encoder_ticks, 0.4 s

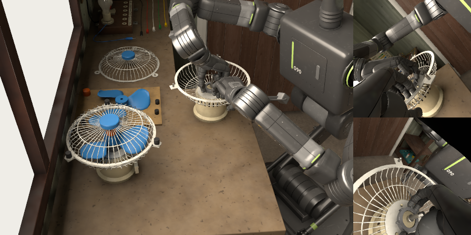R joints 114 31 -92 97 136 -109 -111, 384 -130 933, 0 0 -100, -100 -7 0, 47, tips 15 15 125, 24 78 126, 6 76 126, -10 41 66, -21 39 60. L joints 79 34 -57 109 117 -64 -44, 395 -23 944, -6 -43 -90, 31 85 -43, 25, tips 15 -27 125, 21 -67 125, 4 -67 125, -12 -68 121, -27 -69 109. Torso joints 172. Base. Camera 997 760 1698, -37 -67 -64, -87 48 -1
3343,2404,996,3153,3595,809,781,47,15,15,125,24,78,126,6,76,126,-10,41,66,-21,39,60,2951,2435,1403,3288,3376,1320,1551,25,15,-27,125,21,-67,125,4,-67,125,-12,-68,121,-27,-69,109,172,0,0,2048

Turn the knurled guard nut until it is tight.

3373,2546,964,3226,3630,1055,1122,29,15,24,124,23,72,125,6,71,125,-10,41,63,-20,39,57,2953,2435,1403,3288,3377,1320,1552,25,15,-27,125,21,-67,126,4,-67,125,-13,-67,121,-28,-69,109,172,0,0,2048
